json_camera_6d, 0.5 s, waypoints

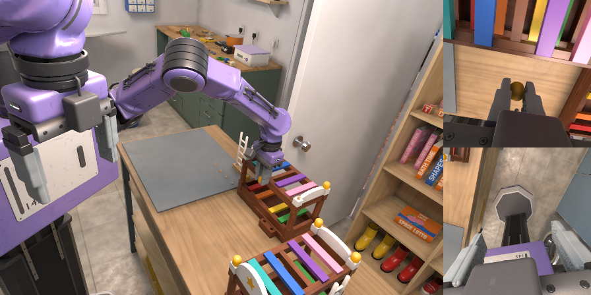R -191 29 383, -10 84 54, -49 43 -76, 94. L 131 101 948, -10 84 54, 52 51 -69, 20. Base. Camera 793, 10 -84 -54
{"right": {"position": [-0.191, 0.029, 0.383], "rotation": [0.865, 0.338, -0.372, -0.493, 0.430, -0.756], "gripper": 0.094}, "left": {"position": [0.131, 0.101, 0.948], "rotation": [0.850, -0.210, 0.483, 0.517, 0.506, -0.691], "gripper": 0.020}, "base": [0.000, 0.000, 0.000]}

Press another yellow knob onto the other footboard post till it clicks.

{"right": {"position": [-0.191, 0.029, 0.383], "rotation": [0.865, 0.339, -0.371, -0.493, 0.431, -0.756], "gripper": 0.094}, "left": {"position": [0.232, 0.119, 0.874], "rotation": [0.850, -0.213, 0.482, 0.518, 0.500, -0.694], "gripper": 0.011}, "base": [0.000, 0.000, 0.000]}
